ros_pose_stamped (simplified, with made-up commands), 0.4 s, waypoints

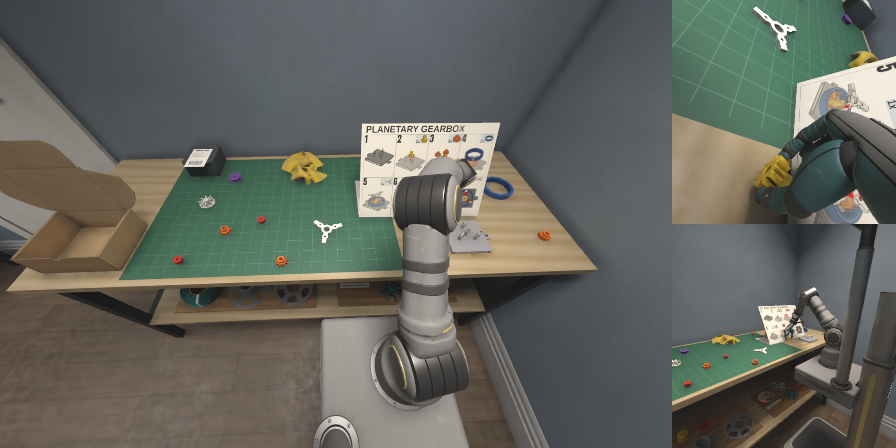R 473 -101 35, -11 -11 -99, 44 89 -15, 16, tips 12 19 104, 13 58 105, 5 37 53. Base. Camera 15 156 616, 61 -2 -79, -4 -100 0
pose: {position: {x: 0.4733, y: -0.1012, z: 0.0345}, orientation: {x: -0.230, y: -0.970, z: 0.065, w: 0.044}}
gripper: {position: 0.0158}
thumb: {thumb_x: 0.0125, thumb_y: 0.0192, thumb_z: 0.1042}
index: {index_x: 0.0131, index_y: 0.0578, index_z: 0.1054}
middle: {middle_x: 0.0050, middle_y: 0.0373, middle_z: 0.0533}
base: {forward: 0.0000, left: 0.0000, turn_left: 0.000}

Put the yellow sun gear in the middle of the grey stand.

pose: {position: {x: 0.4669, y: -0.0944, z: 0.0338}, orientation: {x: -0.344, y: -0.925, z: 0.157, w: -0.032}}
gripper: {position: 0.0007}
thumb: {thumb_x: 0.0137, thumb_y: 0.0279, thumb_z: 0.1028}
index: {index_x: 0.0138, index_y: 0.0496, index_z: 0.1039}
middle: {middle_x: 0.0050, middle_y: 0.0375, middle_z: 0.0531}
base: {forward: 0.0000, left: -0.0002, turn_left: 0.000}
